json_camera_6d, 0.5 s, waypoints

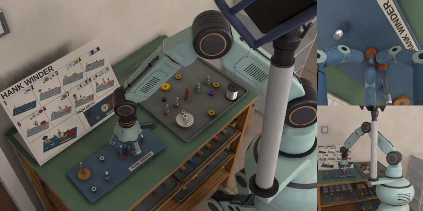R -105 151 1352, 0 65 76, -42 69 -59, 23, tips 0 -20 132, 16 10 132, -17 10 132. Base. Camera 1162, 0 -65 -76
{"arm": {"position": [-0.105, 0.151, 1.352], "rotation": [0.906, 0.320, -0.278, -0.424, 0.689, -0.588], "gripper": 0.023, "thumb": [0.000, -0.020, 0.132], "index": [0.016, 0.010, 0.132], "middle": [-0.017, 0.010, 0.132]}, "base": [0.000, 0.000, 0.000]}

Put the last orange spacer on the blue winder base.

{"arm": {"position": [-0.073, 0.054, 1.386], "rotation": [0.938, 0.262, -0.229, -0.348, 0.713, -0.609], "gripper": 0.026, "thumb": [0.000, -0.021, 0.133], "index": [0.018, 0.011, 0.132], "middle": [-0.017, 0.010, 0.132]}, "base": [0.000, 0.000, 0.000]}
